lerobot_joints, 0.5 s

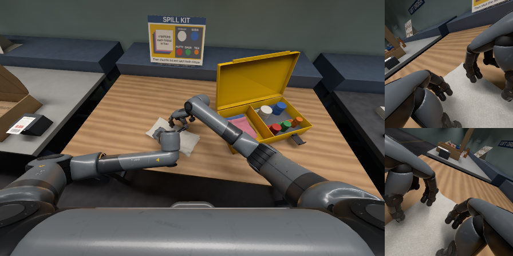R joints 39 12 -42 76 60 -64 -21, 555 84 46, -19 10 -98, 38 92 2, 51, tips 17 13 123, 27 80 124, 6 81 124, -13 40 67. L joints 32 47 -76 117 5 -98 136, 477 140 47, 19 -9 -98, -60 -80 -4, 52, tips 17 -13 123, 27 -81 124, 6 -81 125, -13 -40 66. Torso joints 712. Base. Head 0 55. Camera 122 0 656, 57 0 -82, 0 -100 0
{"right_j1.pos": 38.7, "right_j2.pos": 12.2, "right_j3.pos": -41.9, "right_j4.pos": 76.2, "right_j5.pos": 59.9, "right_j6.pos": -63.7, "right_j7.pos": -21.2, "right_grip.pos": 54, "right_thumb_x.pos": 16.6, "right_thumb_y.pos": 12.5, "right_thumb_z.pos": 123.4, "right_index_x.pos": 26.6, "right_index_y.pos": 80.4, "right_index_z.pos": 124.3, "right_middle_x.pos": 5.6, "right_middle_y.pos": 80.6, "right_middle_z.pos": 124.1, "right_ring_x.pos": -13.1, "right_ring_y.pos": 40.3, "right_ring_z.pos": 66.6, "left_j1.pos": 32.0, "left_j2.pos": 46.8, "left_j3.pos": -75.7, "left_j4.pos": 117.4, "left_j5.pos": 5.3, "left_j6.pos": -98.0, "left_j7.pos": 136.1, "left_grip.pos": 54, "left_thumb_x.pos": 16.6, "left_thumb_y.pos": -12.6, "left_thumb_z.pos": 123.4, "left_index_x.pos": 26.7, "left_index_y.pos": -81.2, "left_index_z.pos": 124.4, "left_middle_x.pos": 5.6, "left_middle_y.pos": -80.7, "left_middle_z.pos": 124.7, "left_ring_x.pos": -13.1, "left_ring_y.pos": -39.9, "left_ring_z.pos": 66.3, "t1.pos": 712.0, "forward.pos": 0.0, "left.pos": 0.0, "turn_left.pos": 0.0, "pan.pos": 0.1, "tilt.pos": 55.1}

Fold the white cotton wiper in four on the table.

{"right_j1.pos": 40.5, "right_j2.pos": 12.2, "right_j3.pos": -45.7, "right_j4.pos": 71.1, "right_j5.pos": 63.2, "right_j6.pos": -58.9, "right_j7.pos": -24.1, "right_grip.pos": 53, "right_thumb_x.pos": 16.7, "right_thumb_y.pos": 12.3, "right_thumb_z.pos": 123.4, "right_index_x.pos": 26.6, "right_index_y.pos": 80.6, "right_index_z.pos": 124.3, "right_middle_x.pos": 5.6, "right_middle_y.pos": 80.7, "right_middle_z.pos": 124.1, "right_ring_x.pos": -13.2, "right_ring_y.pos": 40.1, "right_ring_z.pos": 66.5, "left_j1.pos": 31.3, "left_j2.pos": 44.5, "left_j3.pos": -77.5, "left_j4.pos": 113.4, "left_j5.pos": 3.7, "left_j6.pos": -96.4, "left_j7.pos": 137.7, "left_grip.pos": 54, "left_thumb_x.pos": 16.7, "left_thumb_y.pos": -12.6, "left_thumb_z.pos": 123.4, "left_index_x.pos": 26.6, "left_index_y.pos": -81.3, "left_index_z.pos": 124.4, "left_middle_x.pos": 5.6, "left_middle_y.pos": -80.8, "left_middle_z.pos": 124.7, "left_ring_x.pos": -13.3, "left_ring_y.pos": -40.6, "left_ring_z.pos": 66.0, "t1.pos": 711.5, "forward.pos": 0.0, "left.pos": 0.0, "turn_left.pos": 0.0, "pan.pos": 0.1, "tilt.pos": 55.1}
